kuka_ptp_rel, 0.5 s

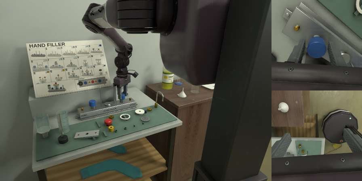R joints 152 58 -147 115 -78 26 -151, 420 -333 362, -1 0 -100, -96 -26 1, 110. L joints 88 17 -125 64 -56 12 3, 566 150 83, 0 0 -100, -66 75 0, 47. Torso joints 841. Camera -404 382 531, 88 -28 -39, -31 -95 1

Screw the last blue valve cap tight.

R: PTP_REL {A1 0.14, A2 0.00, A3 0.01, A4 -0.06, A5 -0.14, A6 0.12, A7 -0.11}
L: PTP_REL {A1 -6.44, A2 1.79, A3 13.65, A4 -4.75, A5 -8.59, A6 -7.83, A7 47.97}
L: GRIP(44.8)
SET_torso({t1 -1.1})
